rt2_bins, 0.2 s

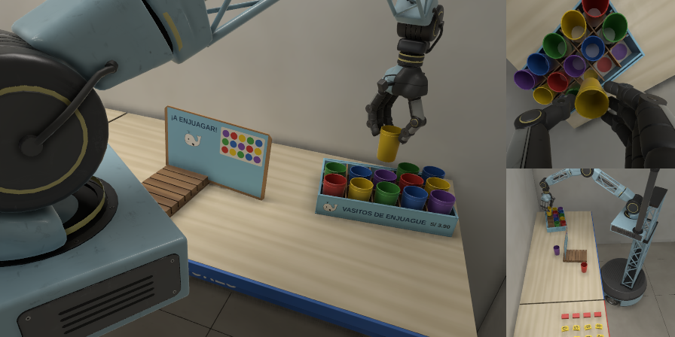R 919 158 194, 0 0 -100, 5 100 0, 50, tips 0 -36 176, 30 31 178, 0 37 179, -30 31 178. Base. Camera 47 -386 584, 53 70 -49, 82 -58 5

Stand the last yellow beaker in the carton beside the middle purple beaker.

0 128 127 114 131 129 128 197 128 128 128 128 128 128 128 128 128 128 128 128 128 128 128
